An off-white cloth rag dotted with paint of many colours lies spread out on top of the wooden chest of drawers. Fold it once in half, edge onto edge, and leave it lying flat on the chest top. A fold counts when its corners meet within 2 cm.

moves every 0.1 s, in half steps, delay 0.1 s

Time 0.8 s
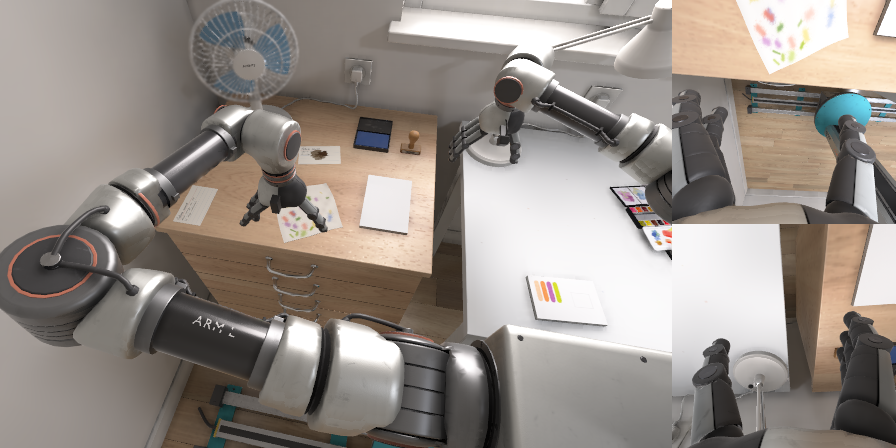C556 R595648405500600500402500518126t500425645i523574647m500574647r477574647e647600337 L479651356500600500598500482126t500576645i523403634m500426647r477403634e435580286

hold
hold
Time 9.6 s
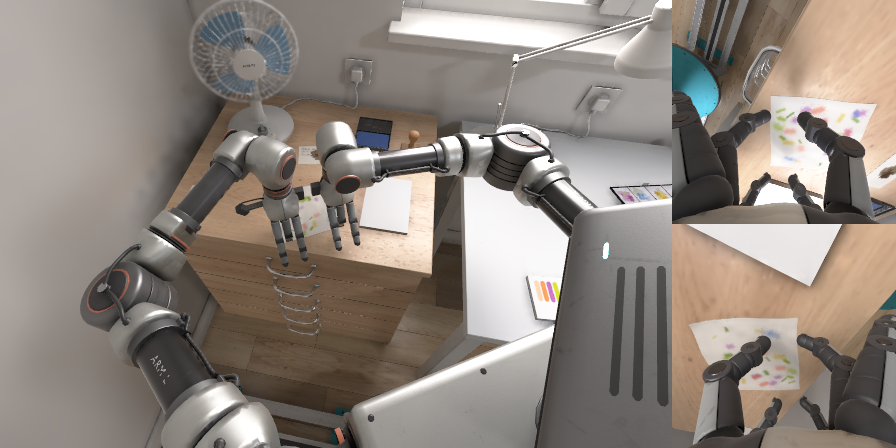C556 R504676378500600502530502405030t500475645i523599632m500523646r477599632e590617370 L474676368499600502470497595030t500525645i523399631m500477647r477399631e426625299

R500526500 L502526500
R500520500 L500518500
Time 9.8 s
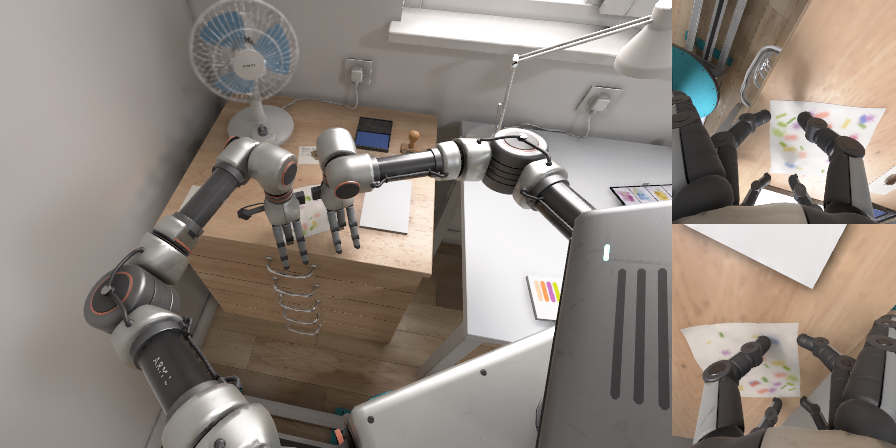C556 R505679378500600502530502405030t500475645i523599632m500523646r477599632e590619370 L474679368499600503470497595030t500525645i523399631m500477647r477399631e426627299

R500514500 L500514500
R500510500 L500510500
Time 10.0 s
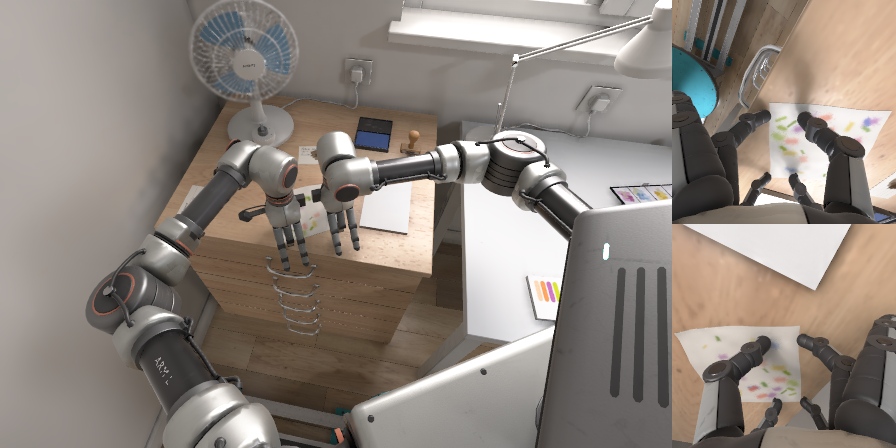C556 R505680378500600502530502405030t500475645i523599632m500523646r477599632e590620369 L474680368499600503470497595030t500525645i523399631m500477646r477399631e426627299

R500508500 L500508500
Lt500499500
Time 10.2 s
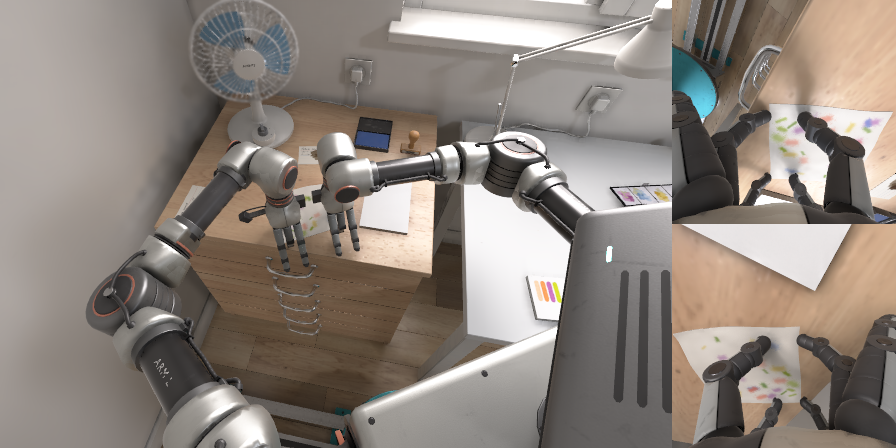C556 R505680378499600503530503405029t500475645i523599632m500522646r477599632e590620369 L474680368499600503470497595030t500525645i523399631m500478646r477399631e426627299

Rm500501501 Lm500499501
hold
Rt500502500i500503497m500499501r500503497 Lt500496500i500498498m500501501r500498498
Rt500505500m500497501 Lt500494500m500504501
hold
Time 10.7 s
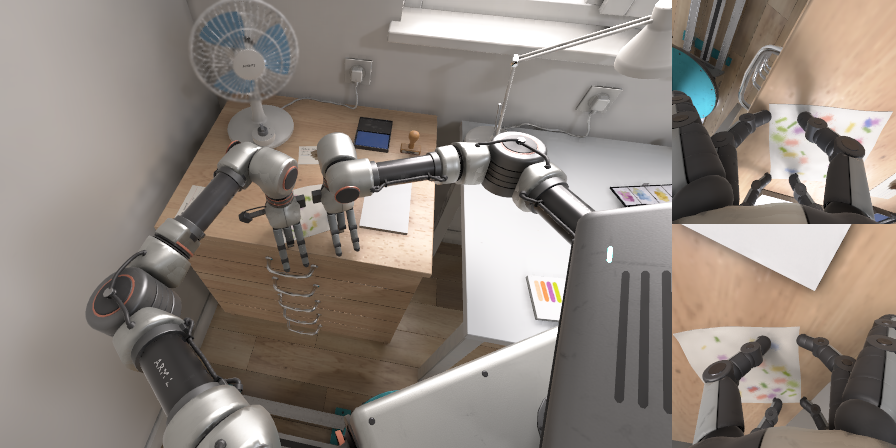C556 R505680378500600503530503405029t500476645i523599632m500522646r477599632e590620369 L474680367499600503470497595029t500524645i523399631m500478646r477399631e426627298

Rt500505500m500496500 Lt500494500
Rt500505500m500496500 Lt500494500m500505500
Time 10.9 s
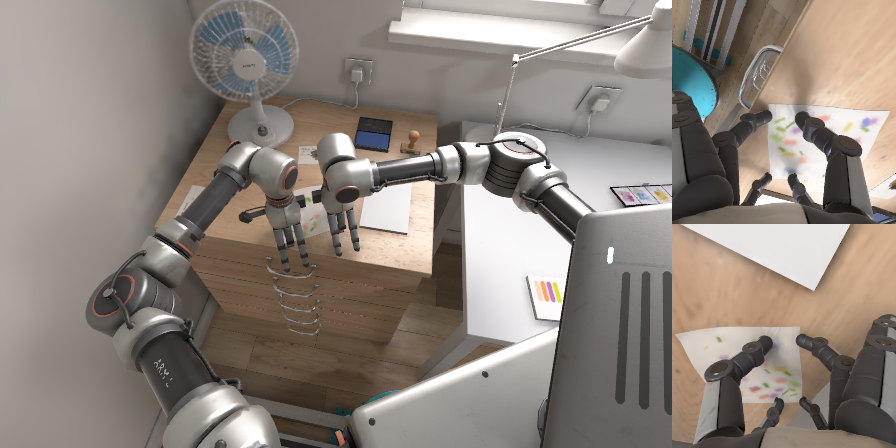C556 R505680378500600503530503405025t500479645i523599633m500521646r477599633e590620369 L474680367499600503470497595024t500521645i523400631m500479647r477400631e426627298

Lt500494500
Rt500504500m500496500 Lt500494500m500505500
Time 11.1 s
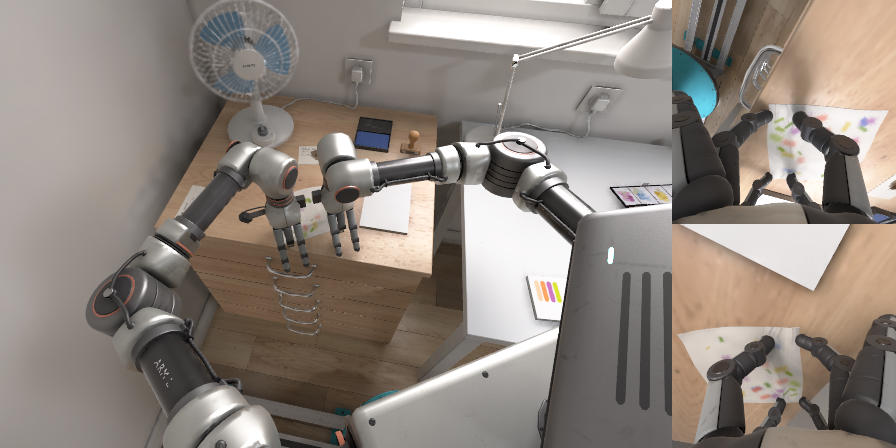C556 R505680378500600503530503405021t500481645i523599633m500520646r477599633e590620369 L474680367499600503470497595020t500518645i523400631m500481646r477400631e426627299

Rt500504500m500496500 Lt500494500m500505500
Rt500504500 Lt500495500m500505500
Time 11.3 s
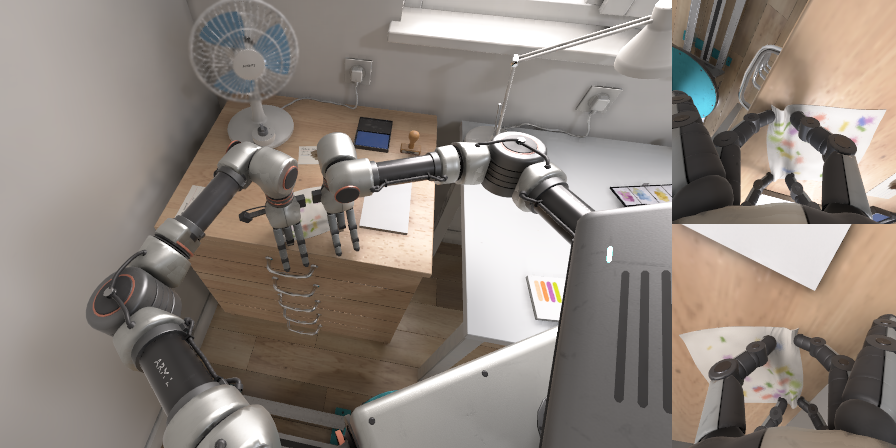C556 R505680378499600503530503405017t500483645i523599633m500518646r477599633e590620369 L474680368499600503470497595013t500514645i523400631m500484646r477400631e426627299

Rt500504500m500496500 Lt500495500m500505500
Rt500504501m500496501 Lt500495500m500505500
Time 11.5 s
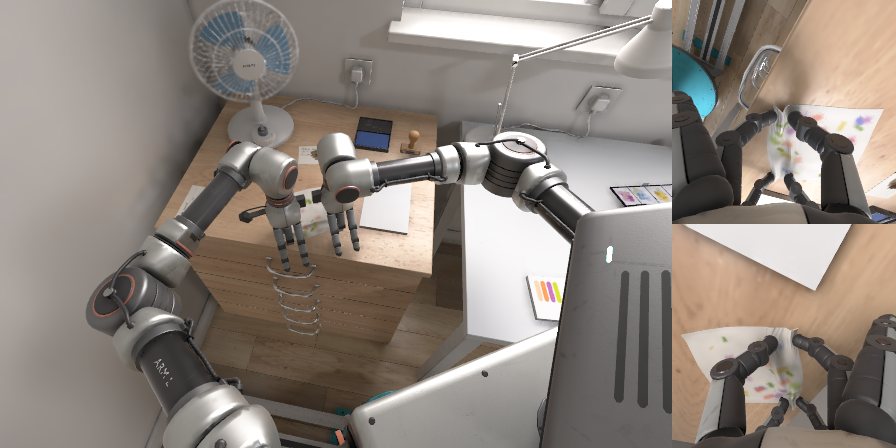C556 R505680378499600503530503405013t500485644i523599633m500516646r477599633e590620369 L474680368499600503470497595008t500512645i523400631m500487646r477400631e426627299

Lt500495500m500505500
Rt500504500m500496500 Lt500495500m500505500
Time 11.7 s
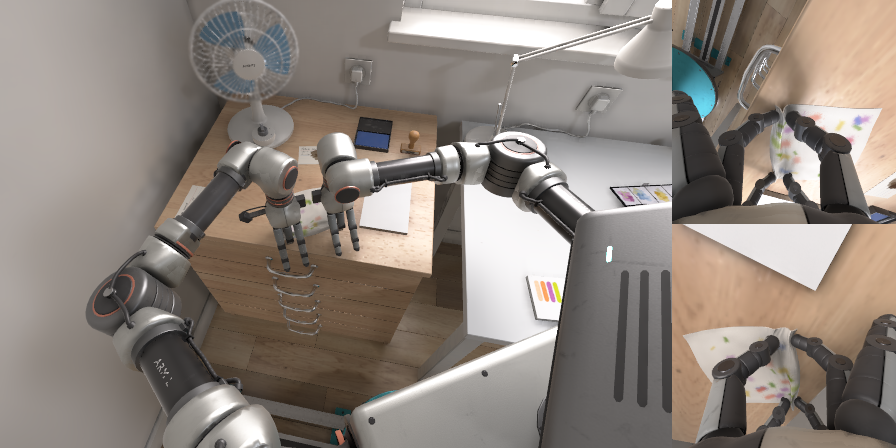C556 R504680378499600503530503405010t500486645i523599633m500515646r477599633e590620369 L474680368499600503470496595004t500510645i523400631m500488646r477400631e426627299

Rt500505500m500495500 Lt500495500m500505500
Rt500505500m500495500 Lt500501500m500505500
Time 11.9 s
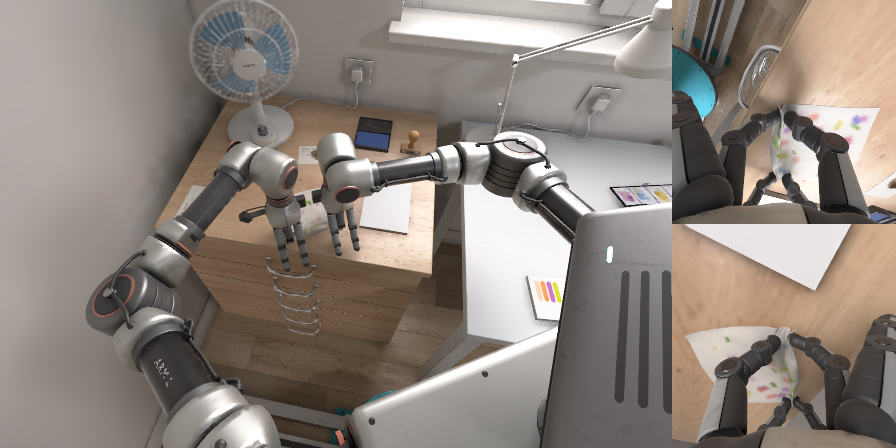C556 R505680378499600503530503405007t500488645i523599633m500513647r477599633e590620369 L474680368499600503470496595001t500508645i523400631m500490647r477400631e426627298

Rt500505500m500495500 Lt500501500m500506500
Rt500499500m500495500 Lt500496499i500498498m500505498r500498498
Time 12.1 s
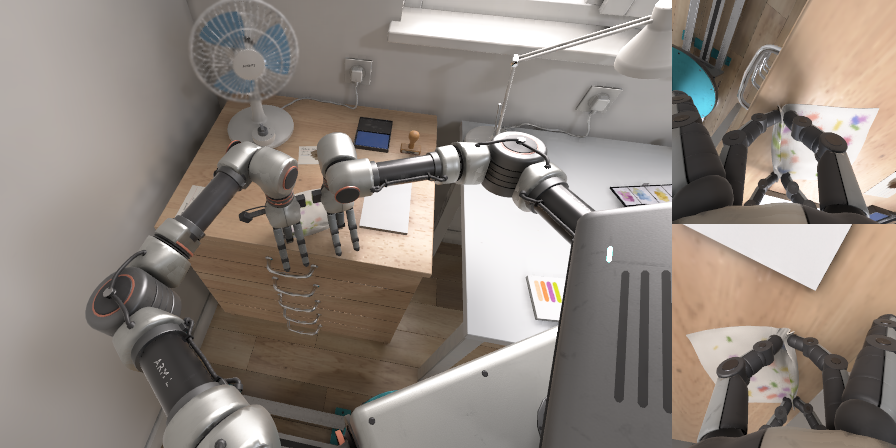C556 R505680378499600503530503405003t500490645i523599633m500511647r477599633e590620369 L474680368499600503470497595001t500509645i523400631m500490647r477400631e426627298

Rm500494500 Lt500491497i500500499m500510495r500500499
Rm500494500 Lt500487495i500503503m500516492r500503503
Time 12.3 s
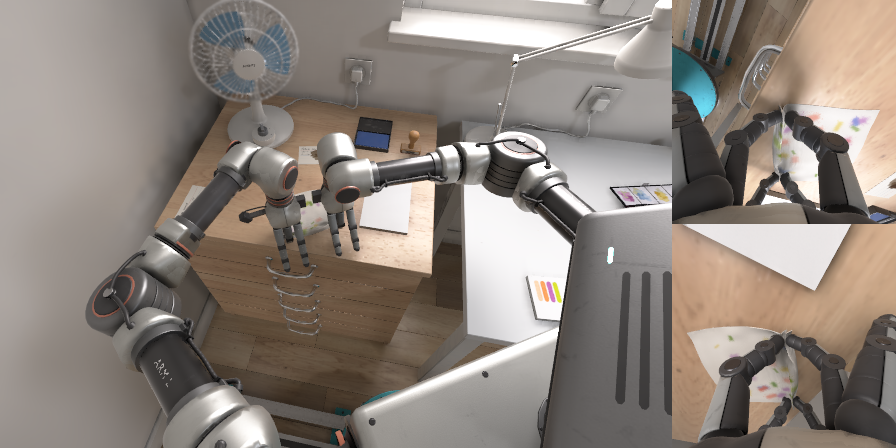C556 R505680378499600503530503405001t500491645i523599633m500509647r477599633e590620369 L474680367499600503470497595000t500509646i523400632m500491647r477400632e426627299

Rm500494500 Lt500487494i500506505m500518491r500506505
Rm500494499 Li500506505r500506505
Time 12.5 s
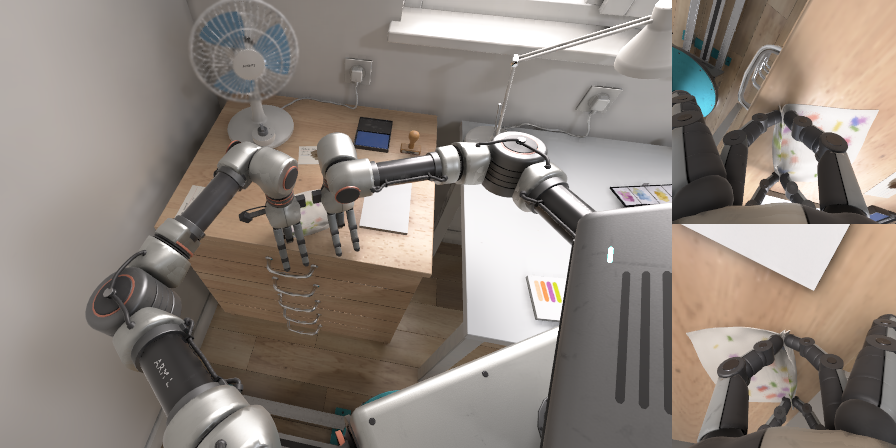C556 R505680378499600503530503405000t500489645i523599633m500507647r477599633e590620369 L474680368499600503470496595000t500508645i523403634m500491647r477403634e426627299

Rm500494499 Li500506504r500506504
Rt500503499m500494498 Li500505503r500505503
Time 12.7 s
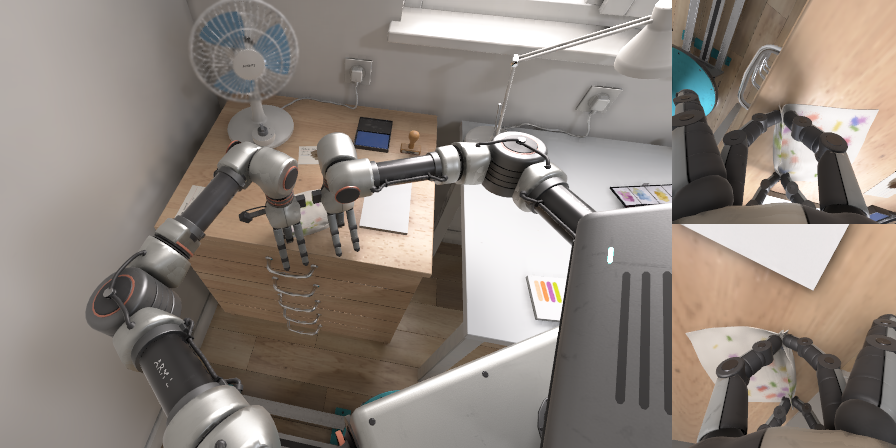C556 R505680378499600503530503405000t500488645i523599633m500506647r477599633e590620369 L474680368499600503470496595000t500508645i523409638m500491647r477409638e426627299

Rt500507497i500501499m500489494r500501499 Li500504503r500504502
Rt500511495i500498502m500483491r500498502 Li500506504r500506504
Rt500511495i500495504r500495504 Lr500507504
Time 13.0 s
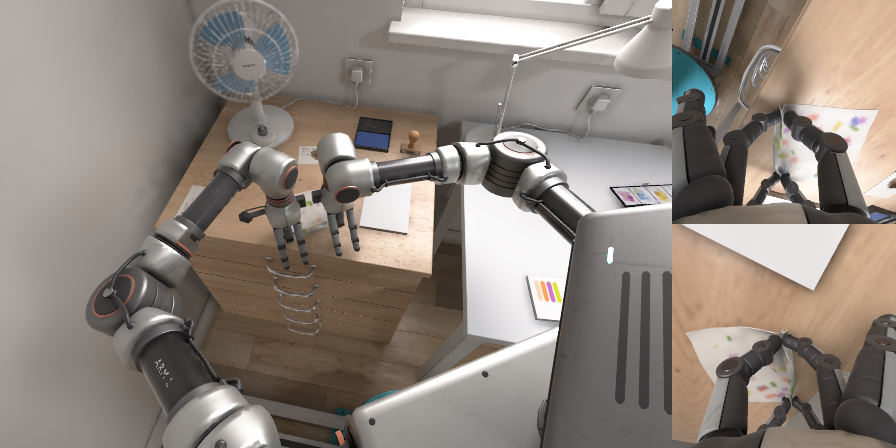C556 R505680378499600503530503405000t500489645i523598633m500506647r477598633e590620369 L474680368499600503470496595000t500508645i523410639m500491647r477411639e426627299

Ri500494504r500494504 Li500502501r500507504
Ri500494504r500494504 Lr500503502
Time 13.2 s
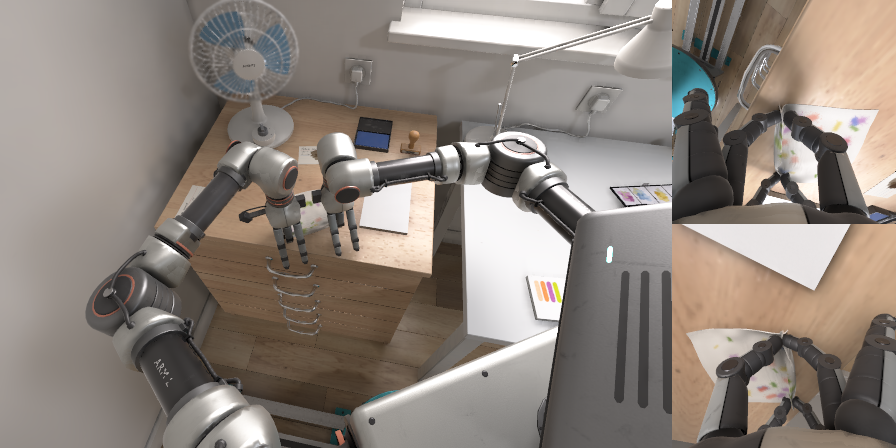C556 R505680378499600503530503405000t500489644i523594637m500506647r477594637e590620369 L474680368499600503470496595000t500508645i523415642m500491647r477416643e426627298

R500506502i500495504r500495504 L498506500i500501500r500503501
R499498504498500500500i500493504r500493504 L498498502496500499500i500502501
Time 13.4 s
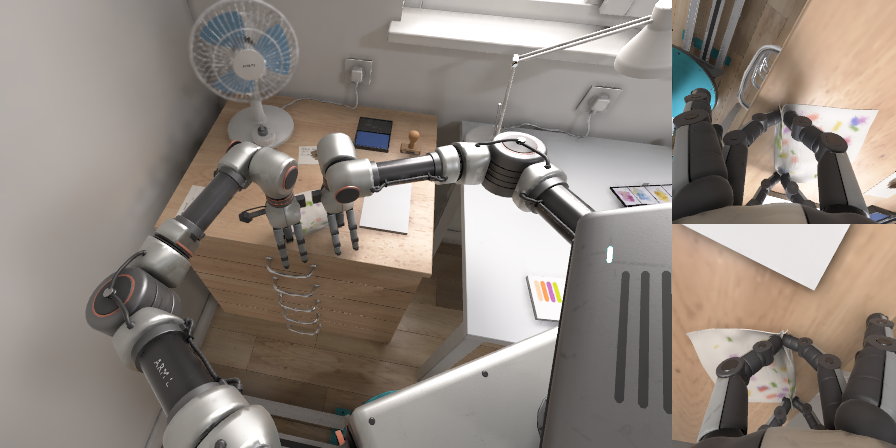C556 R505680378499600503530503405000t500489644i523591638m500506647r477591638e590620369 L474680368499600503470496595000t500508645i523414641m500491647r477417643e426627298

R499488506496500499500 L497486504494500497500i500503502r500501500
R497478510494500499500i500496502r500496502 L499476510494500497500i500504502r500503501
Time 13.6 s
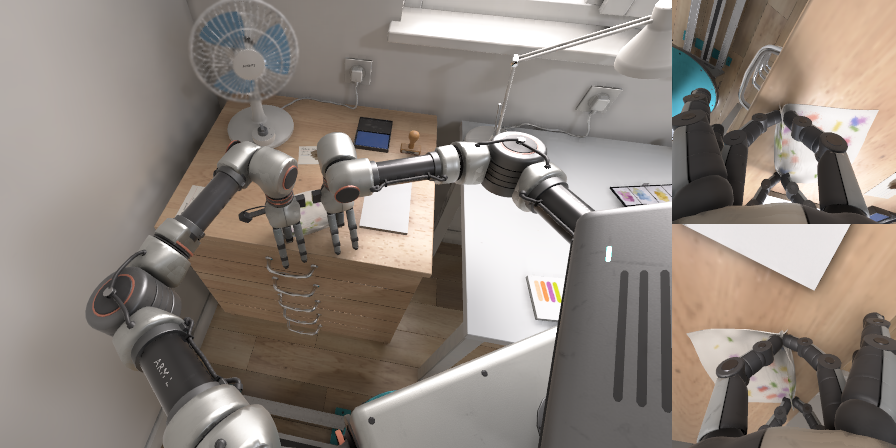C556 R504679379500600501530501405000t500489644i523586641m500506647r477586641e590619369 L474679368500600501470499595000t500508645i523415642m500491647r477419644e427627299

R496474512494500497500i500496502r500496502 L496474514494500499500i500502501
R495476520494500497500i500495502r500495502 L493476519494500499500
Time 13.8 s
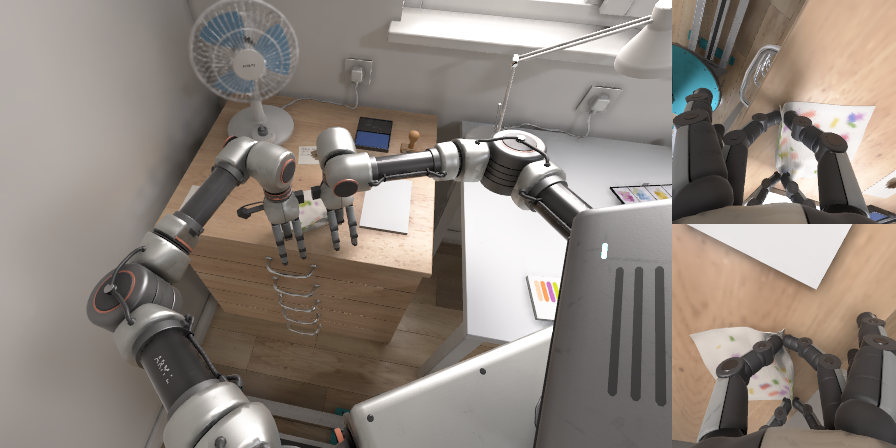C556 R504677379500600499530499405000t500489644i523585642m500506647r477585642e589618369 L474677369500600499470501595000t500508645i523418644m500491647r477420644e428625301

R493480525494500499500 L493480523494500497500i500501500
R494488515i500496502r500496502 L496488518
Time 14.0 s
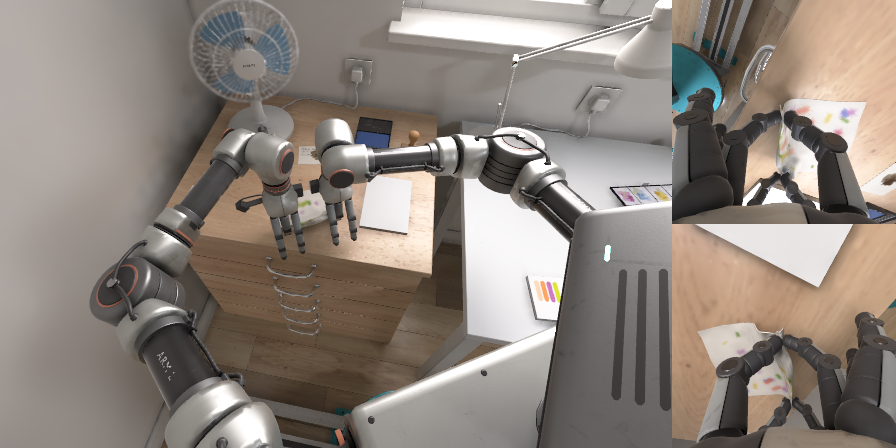C556 R503674382501600496530496405000t500489644i523581644m500506647r477581644e587616369 L473674372501600497470504595000t500508645i523418644m500491647r477422645e429624303

Ri500497501r500497501 Li500502501
Li500503501
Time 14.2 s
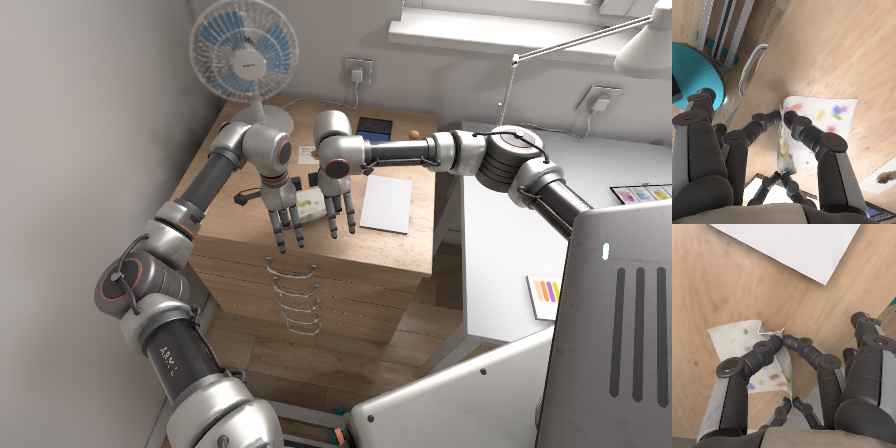C556 R503673383501600496530496405000t500489644i523579644m500506647r477579644e587616369 L472673373502600496470504595000t500508645i523419644m500491647r477422645e430623303

hold
hold
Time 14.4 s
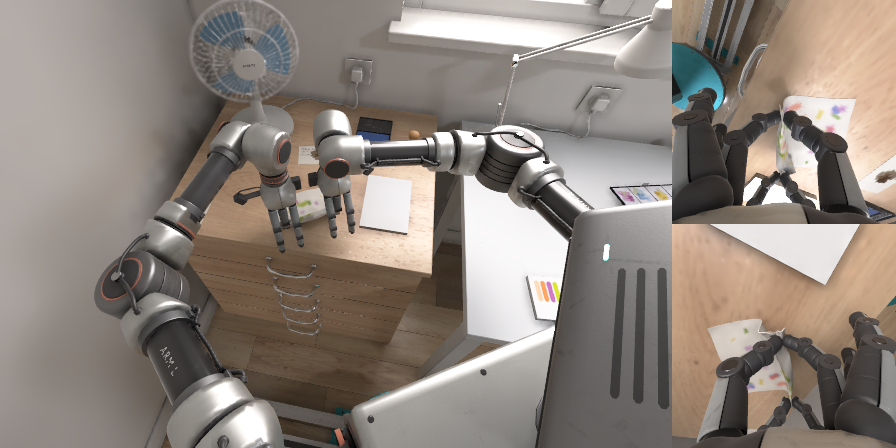C556 R503673383501600496530496405000t500489644i523577645m500506647r477578645e587616369 L472673373502600496470504595000t500508645i523421645m500491647r477422645e430623303

R497488508498500498500 L499494506498500500500
R494476515496500497500 L496488512496500499500
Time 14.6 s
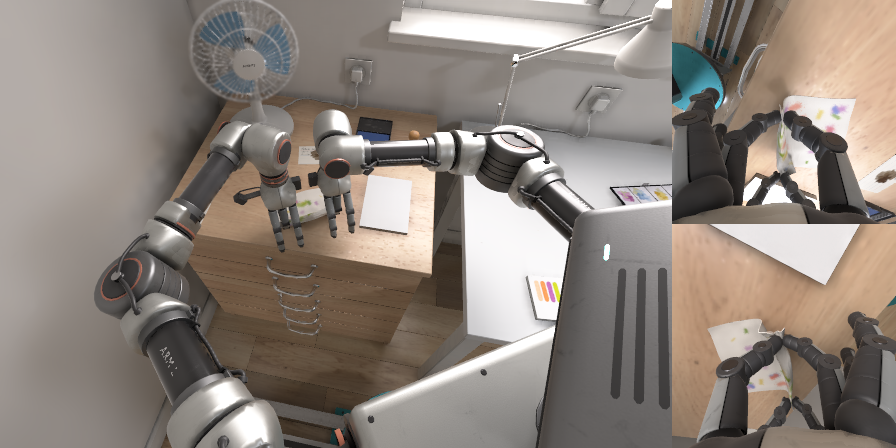C556 R503673383501600496530496405000t500489644i523577645m500506647r477577645e586615369 L472673373502600496470504595000t500508645i523422645m500491647r477422645e430623304

R491474523494500499500 L494486515494500499500
R490480531494500499500 L491490519494500499500
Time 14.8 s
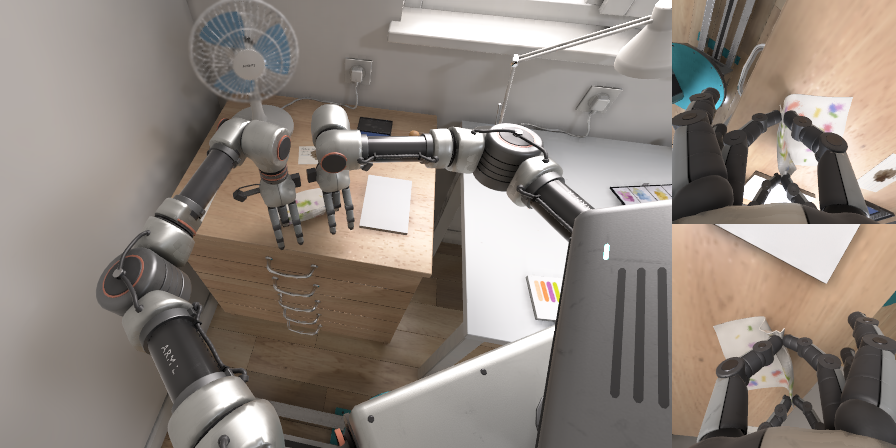C556 R502670385502600494530494405000t500489644i523577645m500506647r477577645e584614368 L472671374502600494470506595000t500508645i523422645m500491647r477422645e432621306

R487492537494500497500 L491496525494500497500
R484502540494500497500 L490502529494500497500
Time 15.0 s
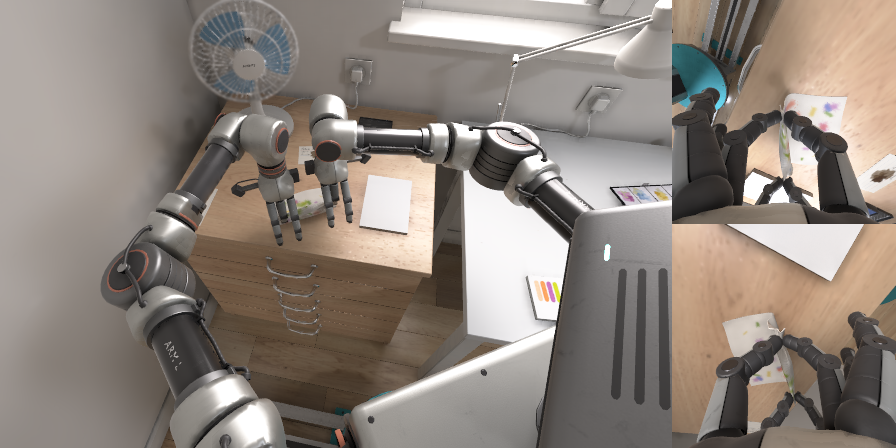C556 R501668390503600491530491405000t500489644i523577645m500506647r477577645e580612367 L471670378503600491470509595000t500508645i523422645m500490647r477422645e434620308

R485512538494500497500 L488510529494500499500
R485522536496500499500 L490516529494500499500
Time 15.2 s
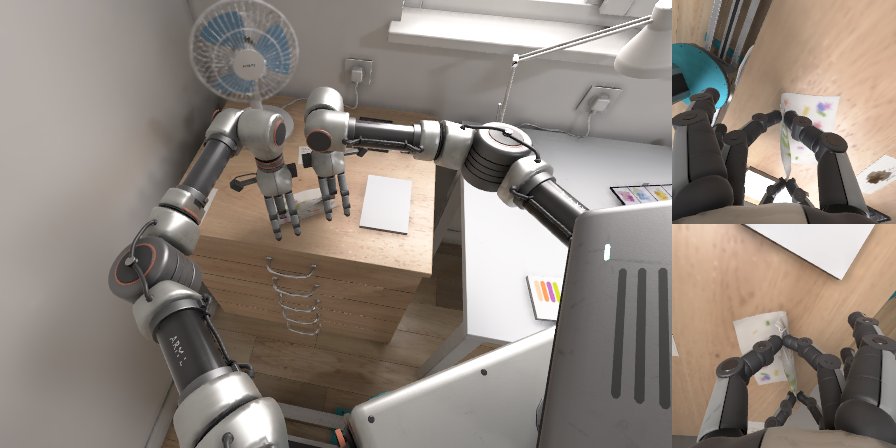C556 R499669394504599488530488405000t500489644i523577645m500506647r477577645e574612364 L469671381504599489470512595000t500508645i523422645m500490647r477422645e437620310

R488528531498500500500 L491520525
R490528527 L491524521
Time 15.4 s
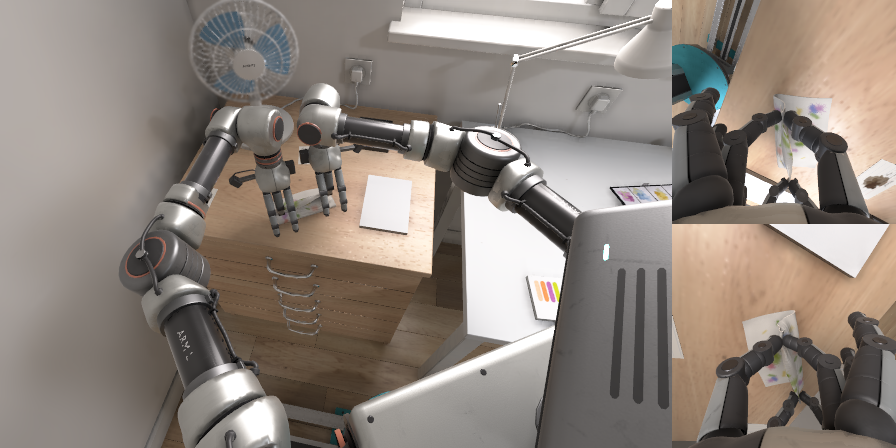C556 R498671397504599487530486406000t500489644i523577645m500506647r477577645e569613361 L468673383504599487470514594000t500508645i523422645m500490647r477422645e440620312

R491526519 L494522515500500500500
R494524513 L494520511
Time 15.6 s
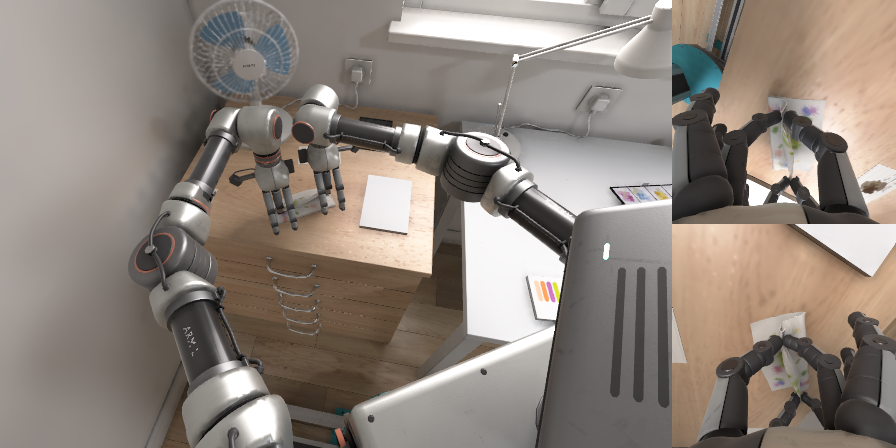C556 R497674400504599487530486406000t500489644i523577645m500506647r477577645e565614359 L468675385504599487470514594000t500508645i523422645m500490647r477422645e442620313

R497518510 L499516508
R499514504500500500500 L499510504
